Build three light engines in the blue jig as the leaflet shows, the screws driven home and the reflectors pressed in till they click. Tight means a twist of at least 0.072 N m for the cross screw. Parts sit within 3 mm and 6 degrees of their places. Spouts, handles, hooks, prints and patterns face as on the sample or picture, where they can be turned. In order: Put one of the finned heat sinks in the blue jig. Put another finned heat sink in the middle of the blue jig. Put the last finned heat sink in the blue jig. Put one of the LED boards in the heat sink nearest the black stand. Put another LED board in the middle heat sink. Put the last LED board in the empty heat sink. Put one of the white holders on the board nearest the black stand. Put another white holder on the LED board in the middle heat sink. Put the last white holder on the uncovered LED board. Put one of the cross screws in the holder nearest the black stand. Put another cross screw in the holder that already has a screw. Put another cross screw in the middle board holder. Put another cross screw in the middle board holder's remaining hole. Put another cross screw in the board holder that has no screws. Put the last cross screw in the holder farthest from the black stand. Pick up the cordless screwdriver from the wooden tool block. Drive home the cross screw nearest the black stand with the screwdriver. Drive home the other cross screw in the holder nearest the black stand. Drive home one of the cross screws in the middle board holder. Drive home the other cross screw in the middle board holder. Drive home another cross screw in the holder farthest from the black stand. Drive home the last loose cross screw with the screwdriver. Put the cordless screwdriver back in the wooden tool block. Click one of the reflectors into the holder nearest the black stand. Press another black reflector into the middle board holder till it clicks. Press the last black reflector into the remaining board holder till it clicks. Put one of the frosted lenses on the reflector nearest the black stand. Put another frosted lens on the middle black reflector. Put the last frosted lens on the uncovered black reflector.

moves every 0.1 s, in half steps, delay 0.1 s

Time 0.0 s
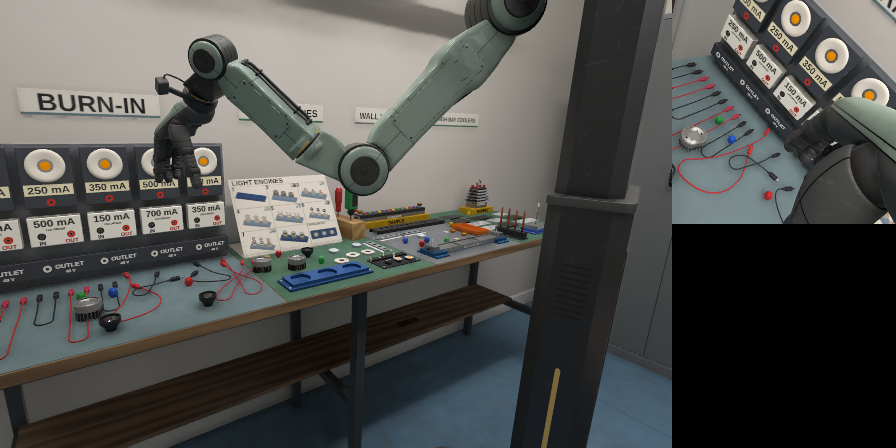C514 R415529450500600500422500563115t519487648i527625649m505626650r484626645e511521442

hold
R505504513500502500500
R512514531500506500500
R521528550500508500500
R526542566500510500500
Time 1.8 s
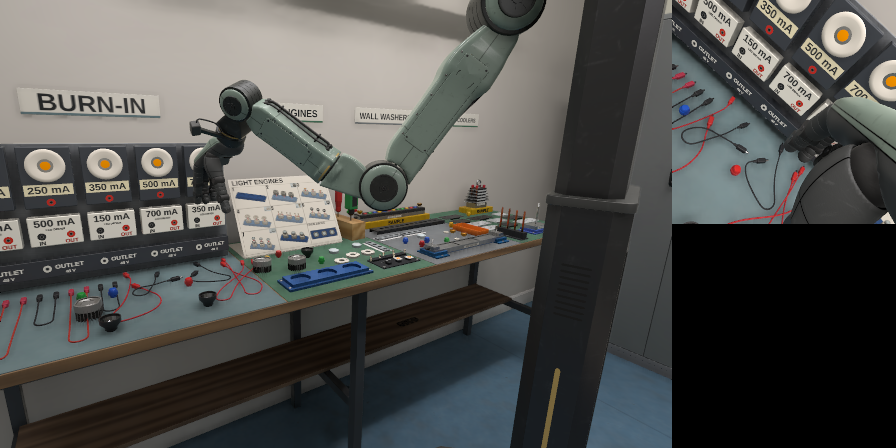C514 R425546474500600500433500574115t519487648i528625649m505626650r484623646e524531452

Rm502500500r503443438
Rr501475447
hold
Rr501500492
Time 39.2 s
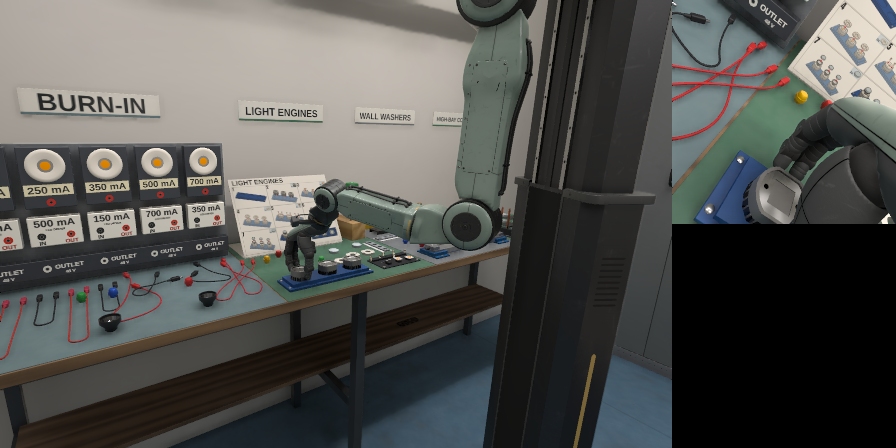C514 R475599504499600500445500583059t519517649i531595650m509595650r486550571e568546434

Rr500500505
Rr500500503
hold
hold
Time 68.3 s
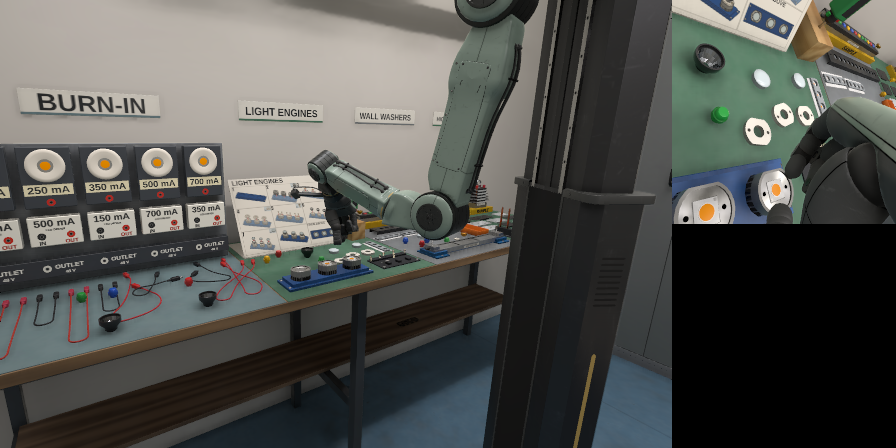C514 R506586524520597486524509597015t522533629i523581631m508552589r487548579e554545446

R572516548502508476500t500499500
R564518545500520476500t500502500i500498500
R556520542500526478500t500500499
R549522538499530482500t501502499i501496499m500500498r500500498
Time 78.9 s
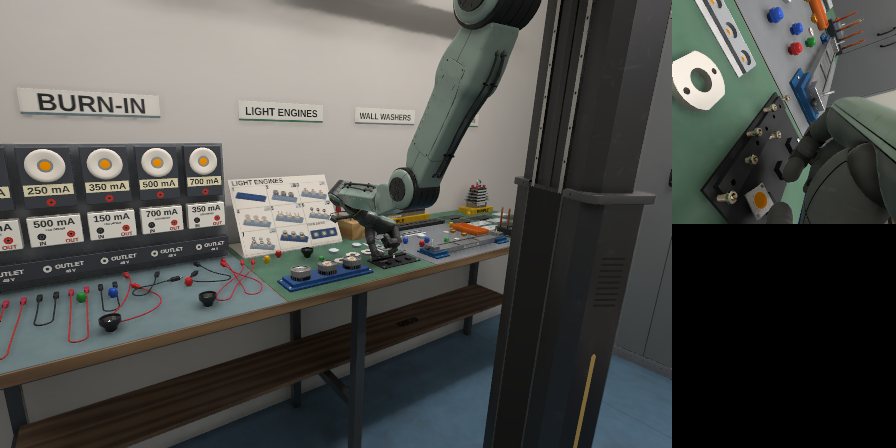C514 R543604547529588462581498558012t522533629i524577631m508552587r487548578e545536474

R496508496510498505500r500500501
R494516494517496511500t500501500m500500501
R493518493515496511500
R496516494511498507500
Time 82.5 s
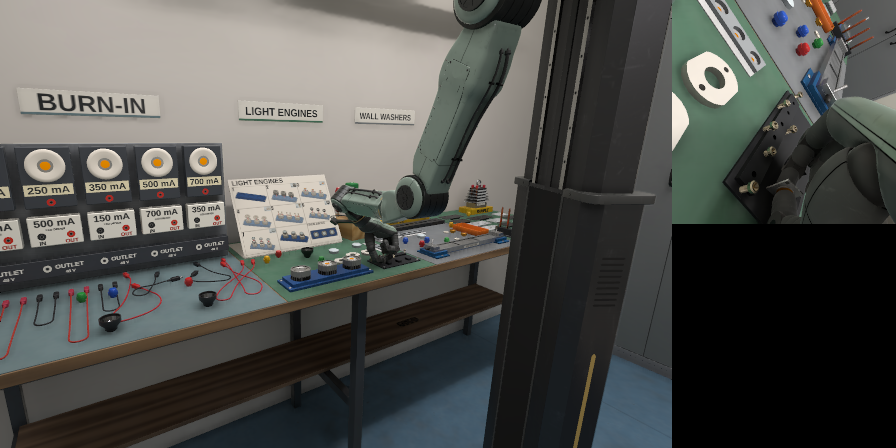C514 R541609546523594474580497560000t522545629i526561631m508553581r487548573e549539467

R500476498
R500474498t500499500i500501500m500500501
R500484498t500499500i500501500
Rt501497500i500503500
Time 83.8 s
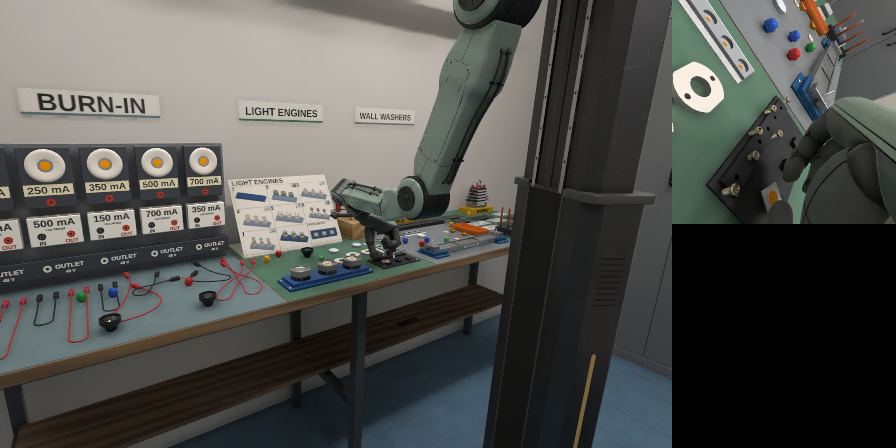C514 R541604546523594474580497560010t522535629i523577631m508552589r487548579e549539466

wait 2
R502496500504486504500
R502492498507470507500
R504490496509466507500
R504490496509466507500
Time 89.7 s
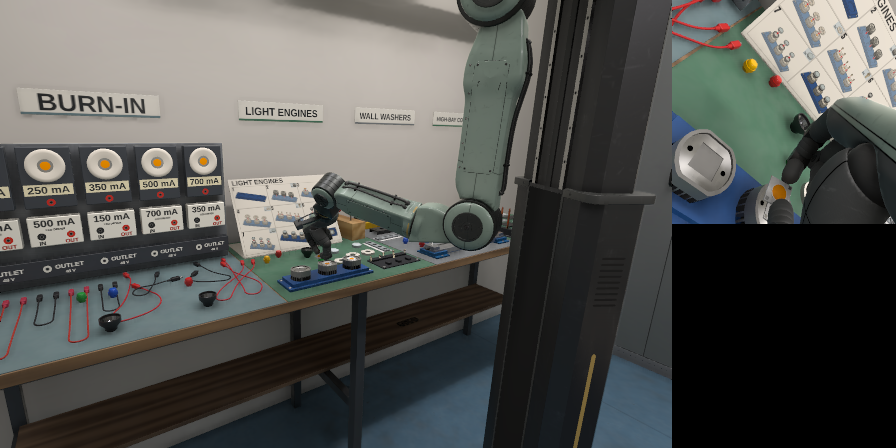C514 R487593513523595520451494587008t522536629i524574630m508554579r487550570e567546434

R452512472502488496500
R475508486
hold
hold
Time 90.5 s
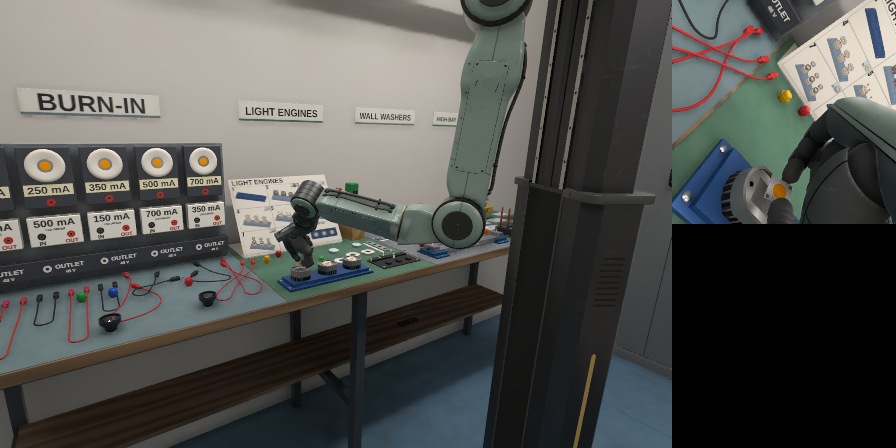C514 R476596506525594524444494582008t523537629i524574630m508554579r487550570e562546436

R500516498494506498500
R500512500
R500506498
hold
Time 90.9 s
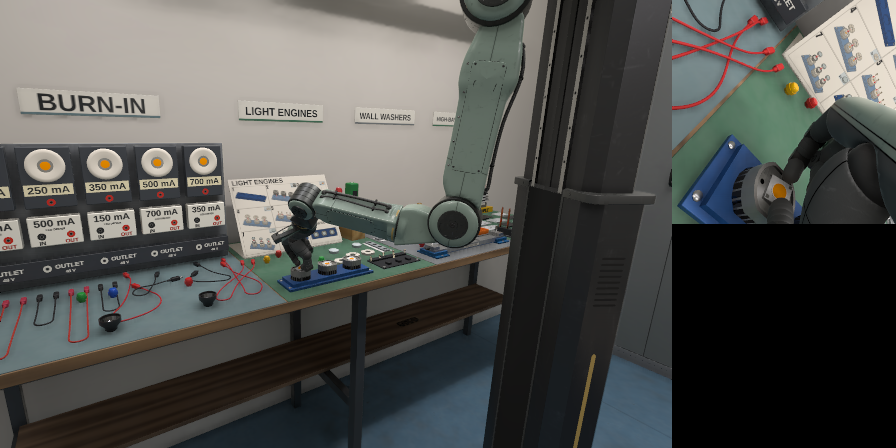C514 R476599505526594519447498585008t523537629i524574630m508554579r487550570e560546437

R500502496
hold
R500502498
R500502496t500503499
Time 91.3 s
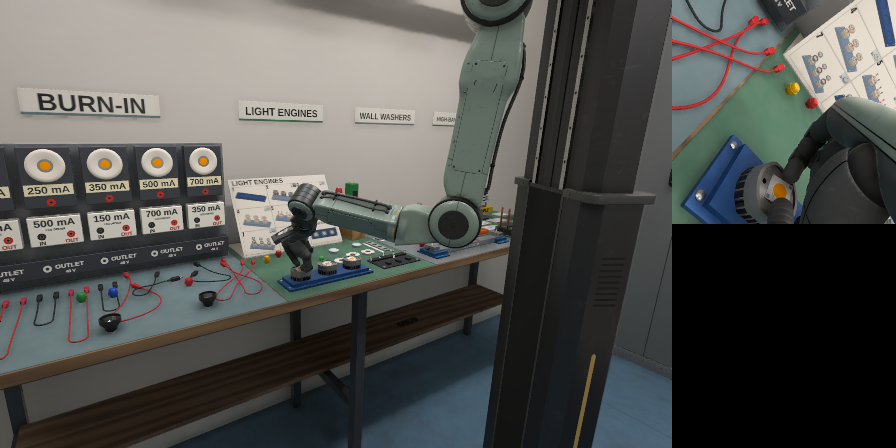C514 R476599505526594519447497585008t523537628i524575630m508554579r487550570e560546437

Rt500501500i500499500
Rt500499500i500500499
Ri500501500
Rt501498500
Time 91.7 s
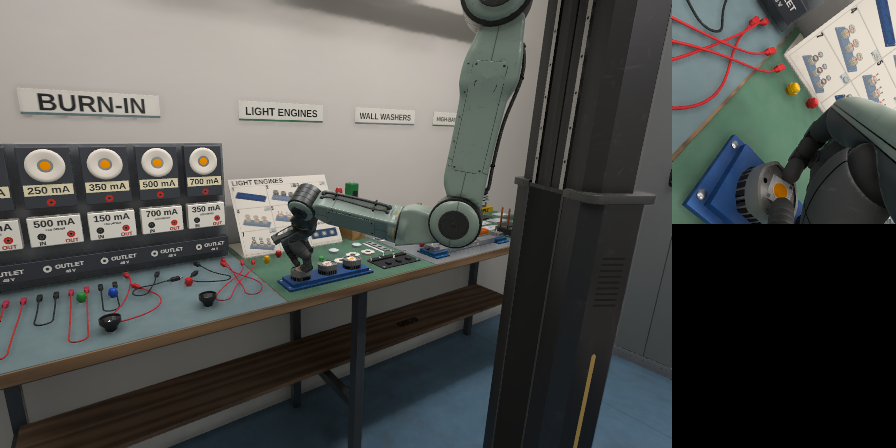C514 R476599505526595519447498585008t522537628i524575630m508554579r487550570e560546437

R500500500i500502500
Rt501497501
hold
Rt500498501
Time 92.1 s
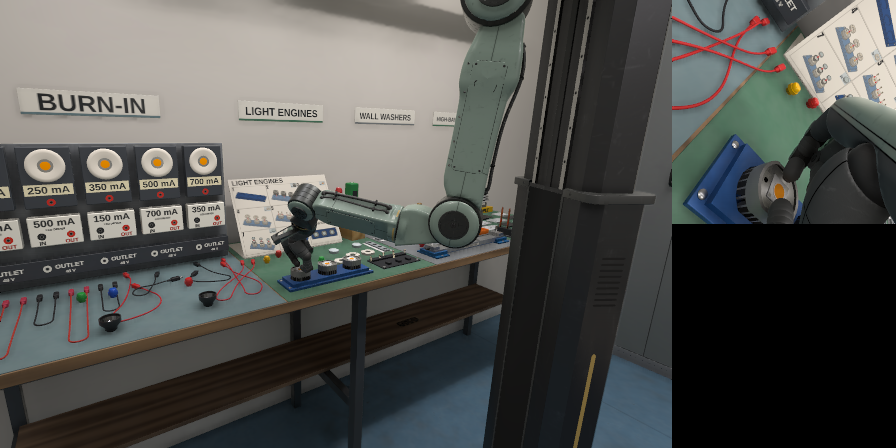C514 R476599505526595519447498585011t523535628i524577630m508554579r487550570e560546437

Rt500498501
hold
hold
hold
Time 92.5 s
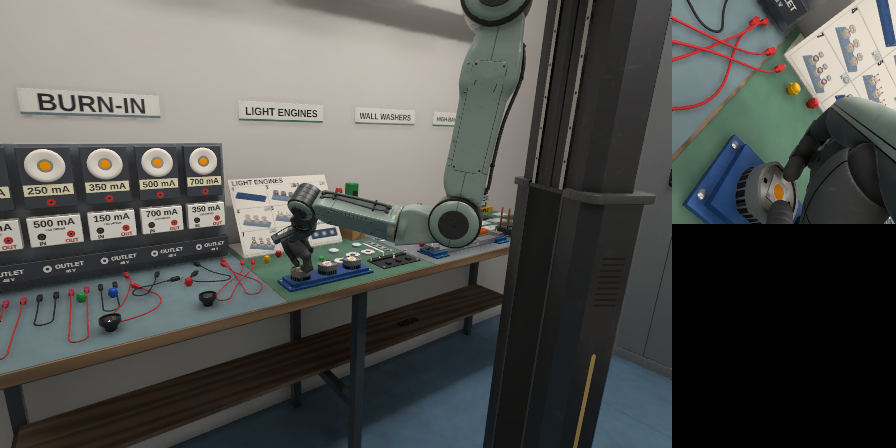C514 R476599505526595519447498585012t523534628i524577630m508554579r487550570e560546437

hold
hold
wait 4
Rt500499501
hold
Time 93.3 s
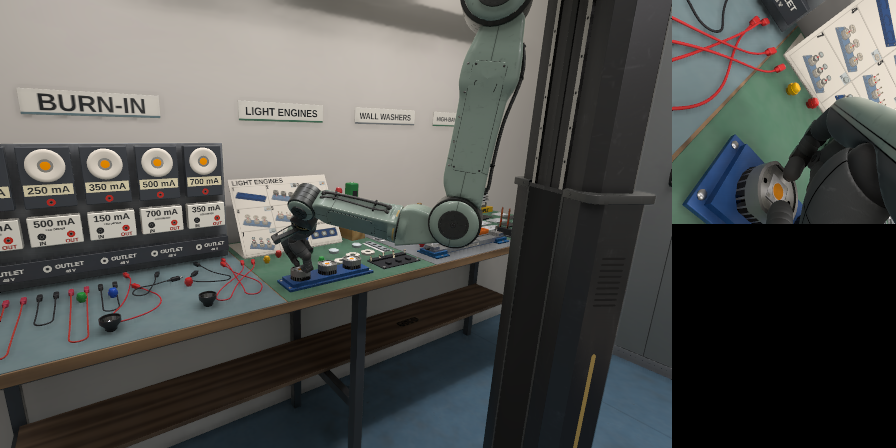C514 R476599505526595519447498585012t523534628i524577630m508554579r487550570e560546437

hold
hold
hold
hold
hold
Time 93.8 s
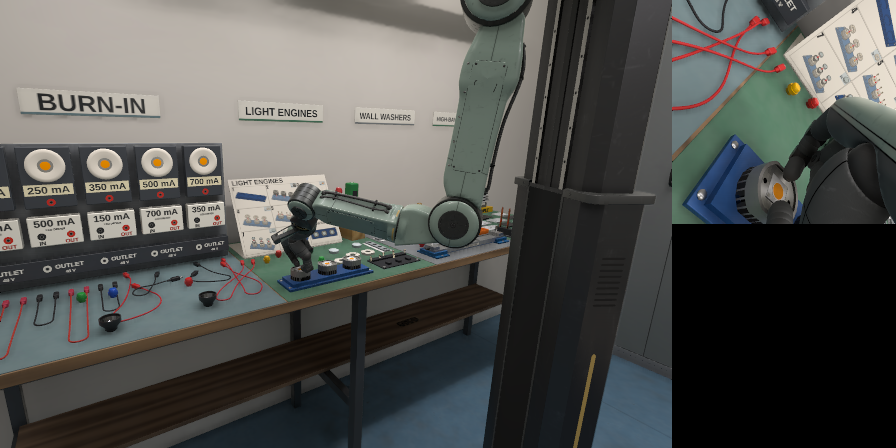C514 R476599505526595519447498585012t523534628i524577630m508554579r487550570e560546437

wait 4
Rt501499501
hold
R502492502
R505480508498500502500t501498501i500501500
R514468525498496504500t500495500i499505500m500499503r500499503
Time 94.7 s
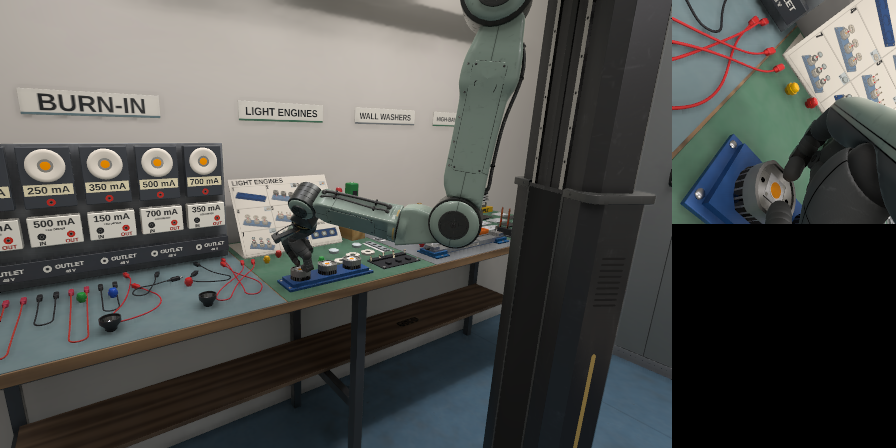C514 R476598505526595519447498585013t523534629i524577630m508554579r487550570e560546437

R530464546496492506500t499493500i499508500m500499506r500499506
R543468563495490508500t499491500i499510500m500500507r500499506
R552476576495490508500t499494500i499507500m500500506r500499505
R555484582495488510500t499497499m500500504r500499503
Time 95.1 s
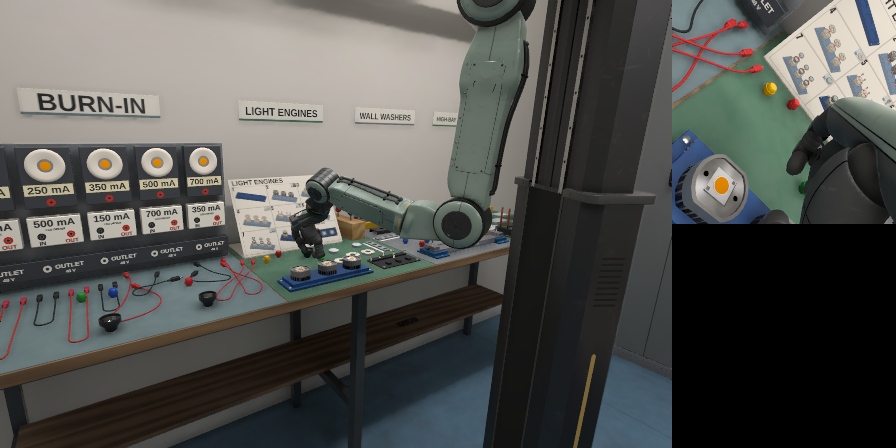C514 R483591516520596517442498581026t523525629i522587630m508553586r487549577e564546437

R553490584495488510500r500500502
R553496584495488508500m500500501
R555500584493488509500m500500501r500500501
R555506584493490509500
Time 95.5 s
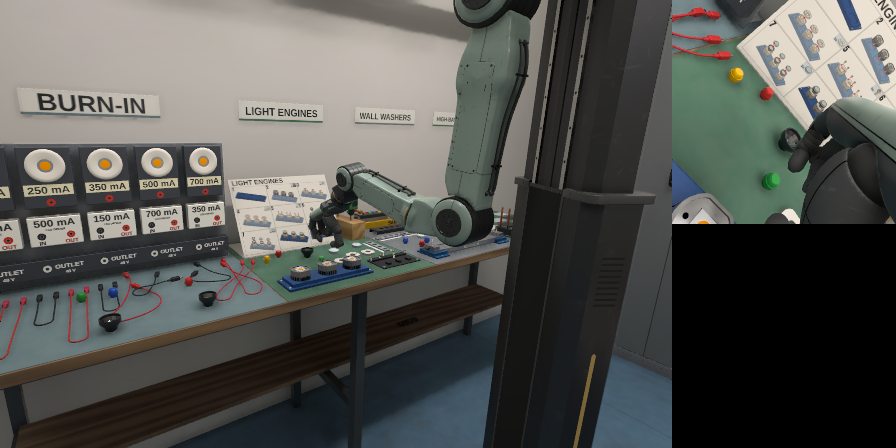C514 R495589534511598513434498575028t522523628i522589630m508552589r487549579e564546439

R555510582495490508500
R555514582495488508500
R553518582493488507500
R550522578493490507500
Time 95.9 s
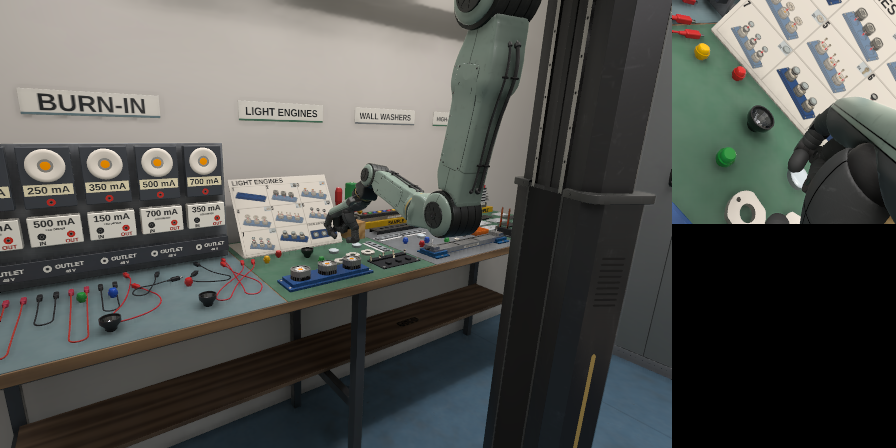C514 R507592552503600508428497569028t522523628i522589630m508552590r487548580e562545449

R548528574493490507500
R539528559494492506500
R527524542496494504500
R516514521
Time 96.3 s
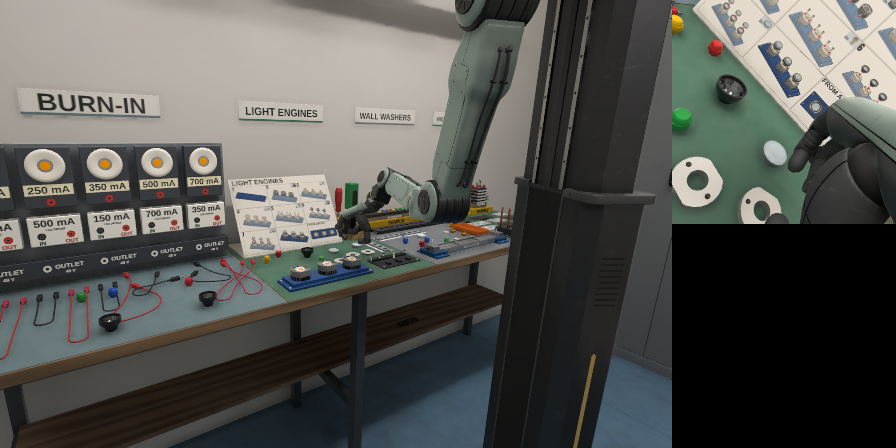C514 R516598567498600502423497564028t522523628i522589630m508552590r487548580e561542464

R504504506500498500500
R500500500
hold
hold
R498514496
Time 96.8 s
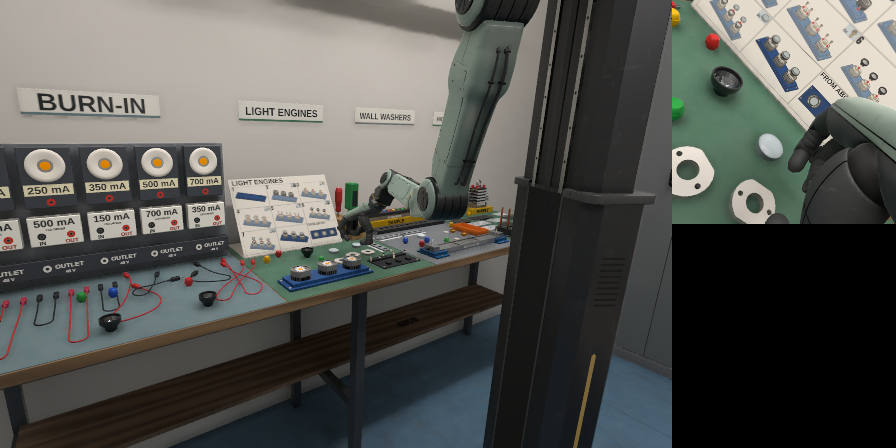C514 R517599568498600502422497563028t522523628i522589630m508552590r487548580e561540468

R494534494
R493542493
R496536494
R498528496
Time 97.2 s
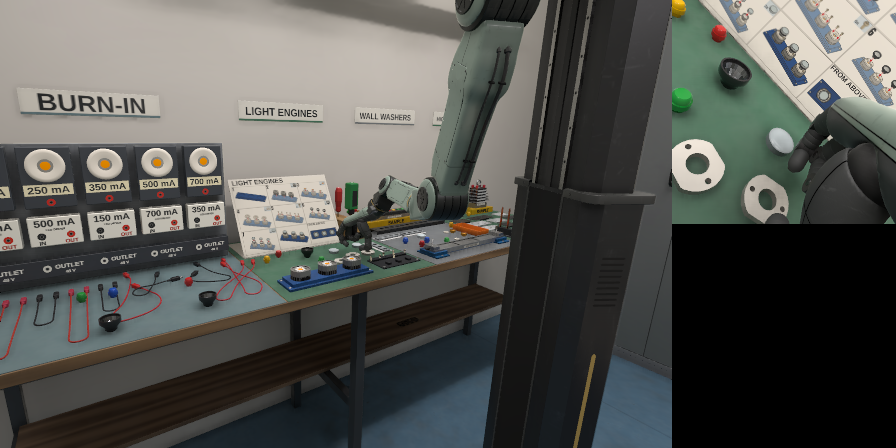C514 R516605568498600502422497563028t522523628i522589630m508552590r487548580e561541467

R498520498502500500500
R498512498
hold
R500500500
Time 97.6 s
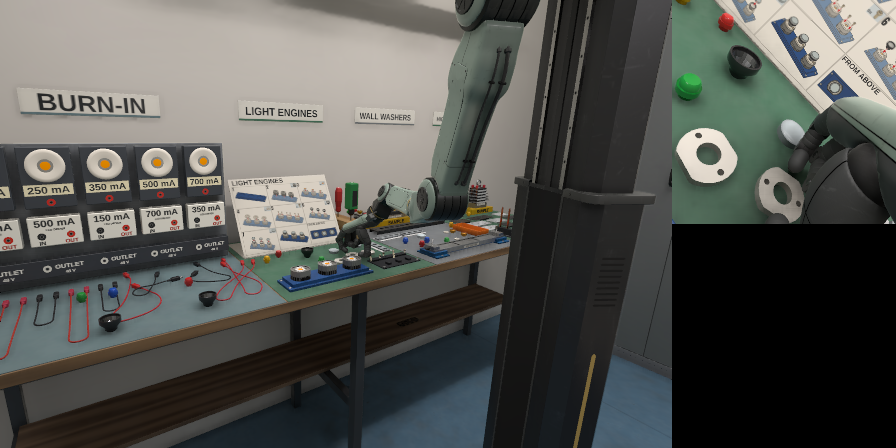C514 R516610567498600502422497563028t522523628i522589630m508552590r487548580e561541467

Rt500502500i500498500
Rt500505500i500495500
hold
Rt500504500i500495500
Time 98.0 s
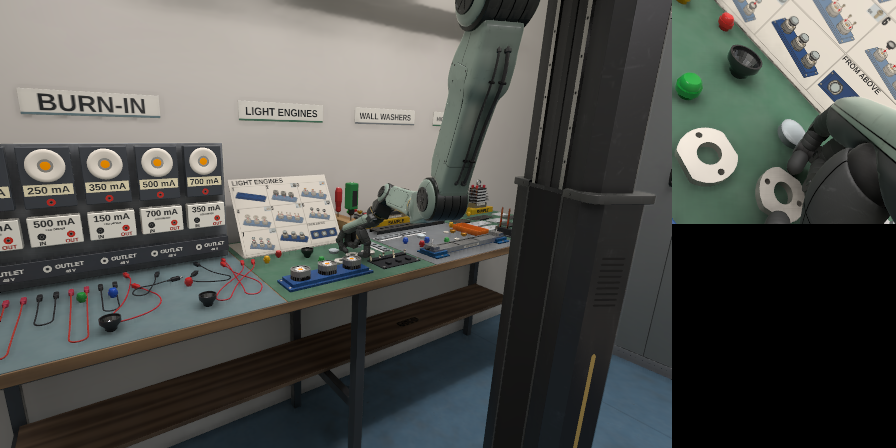C514 R516610567498600502422497563023t522527628i522586630m508552590r487548580e561541467

Rt500503500i500496500
Rt500499500i500499500
Rt501502499i501497499m500500497r500500498
Rt501504499i501495498m500500496r500500496
Rt500503499i500497499m500500496
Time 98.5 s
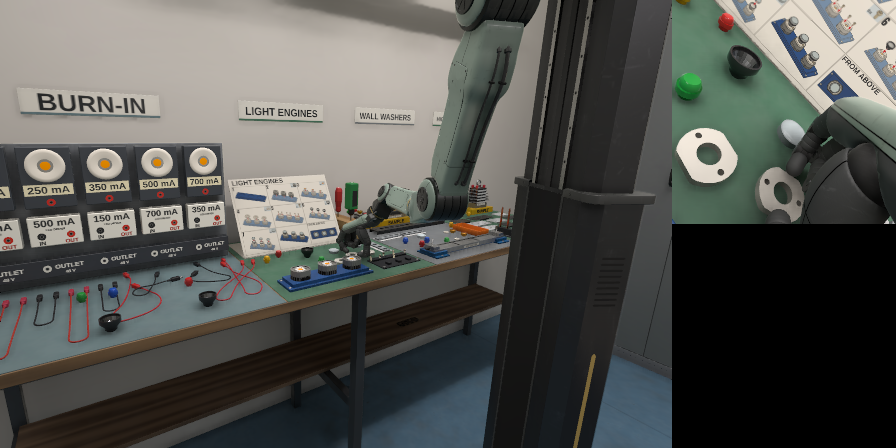C514 R516610567498600502422497563022t522527629i523584631m508553589r487548579e561541467

Rt500505499i500495499m500500496r500500496
Ri501494498m500500496r500500497
Rt500506498i501493498m500500496r500500497
Rm500500496r500501497
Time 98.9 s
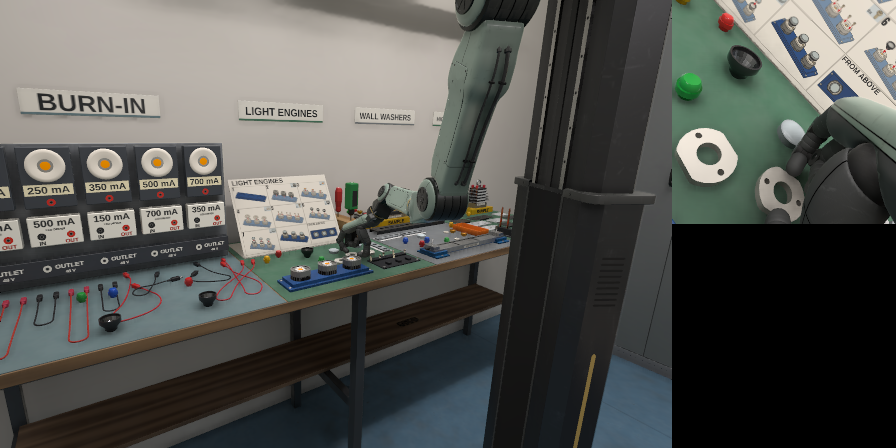C514 R516610567498600502422497563022t522528629i522584631m508553583r487548574e561541467

R500498500
R500492498m500500497r500501497
R499484492500502500500
R498472478500506500500m500501497r500501497
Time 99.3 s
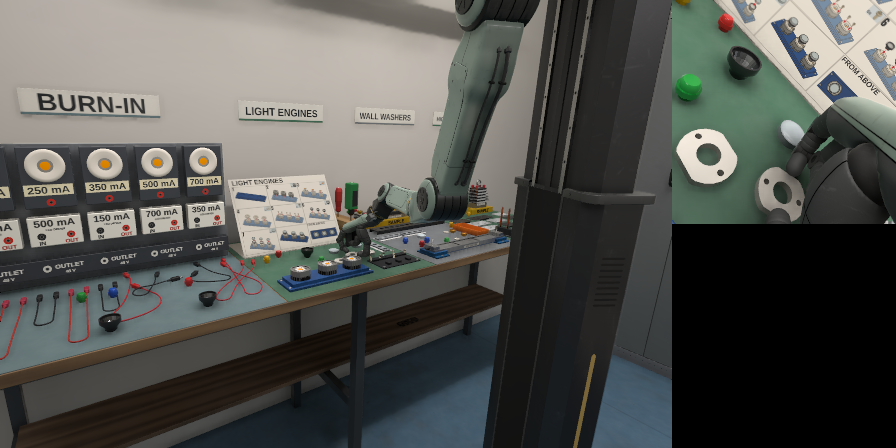C514 R516609567498600502422497563022t522528629i522584631m508553579r487550571e561541467

R497462460500512500500
R497456440500516500500
R496452426500518500500r499501499
R495454416500520500500
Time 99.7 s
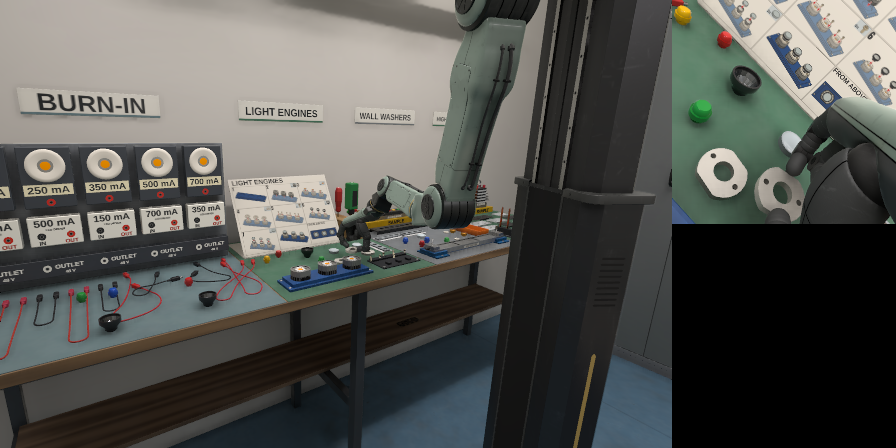C514 R515602559498600503428497569022t522528629i522584631m508554576r487550568e562544456

R495464412500520500500
R495480410500518500500
R495494418498516500500
R497506436498514500500
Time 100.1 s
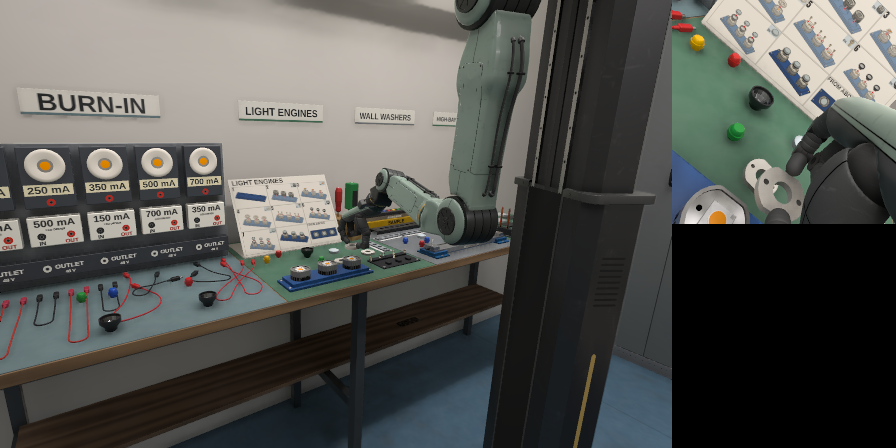C514 R514594540498600504439496579022t522528629i522584631m508554576r486551567e567546436

R497512458500510500500
R498510480
hold
hold
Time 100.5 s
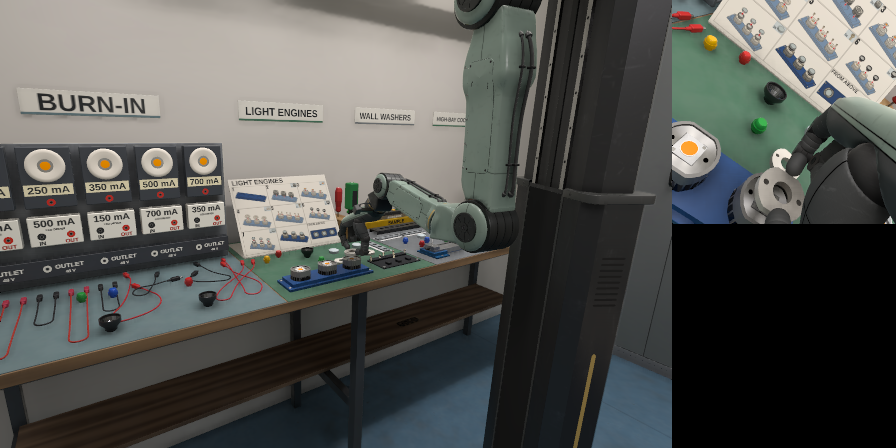C514 R513595530499600504445496584022t522528629i522584631m508554576r486551567e571546427

R500510498494498504500
R500518494493496509500
R500518494
R500514498498500502500t500505499i501494498
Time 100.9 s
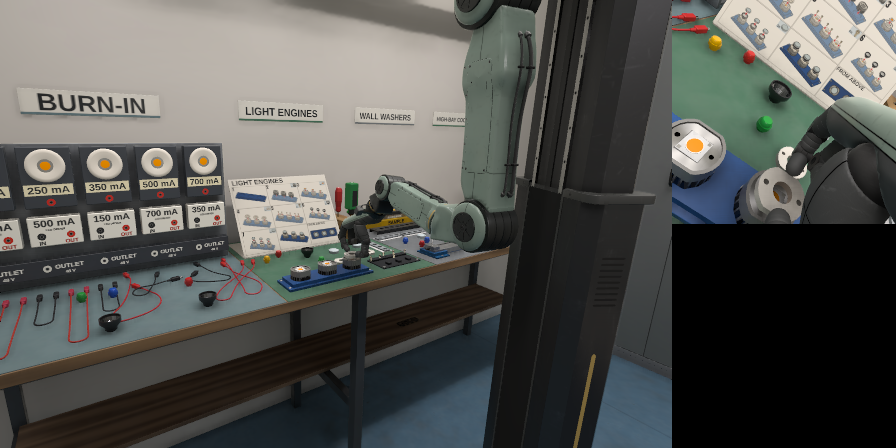C514 R513597529495600501444497583022t522528629i522584631m508554576r486551567e571546427

Rt500502500i500498500
R500502500t500499500i500501500
hold
Rt500498500i500502500
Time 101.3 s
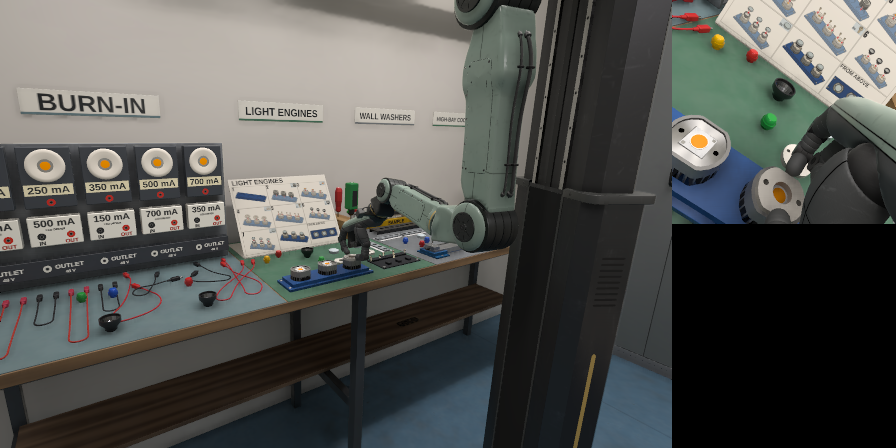C514 R513599529494600500444497583022t522527629i522584631m508554576r486551567e571546427

hold
Rt500497500i500503500
Rt500498500m500499506r500498505
Rt500499500m500499507r501497507
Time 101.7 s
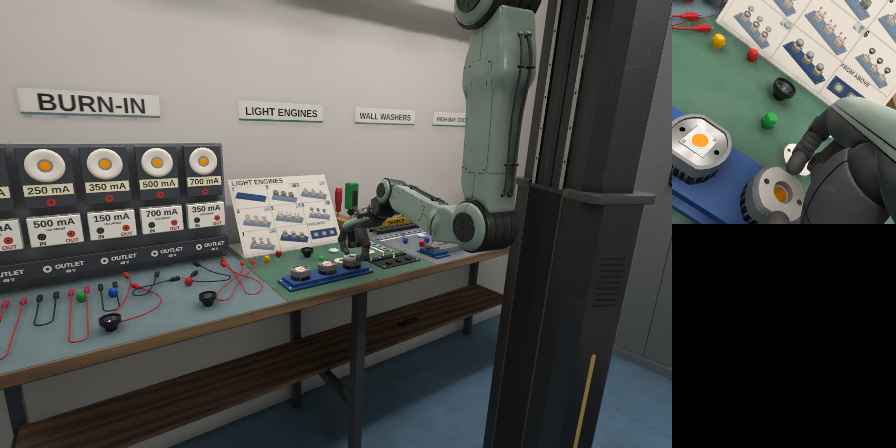C514 R513599529494600500444497583026t522525629i522586631m508554576r486551567e571546427

Rm500500507r501497508
Rm500500507r500499507
Rm500500506r500500505
Rm500500504
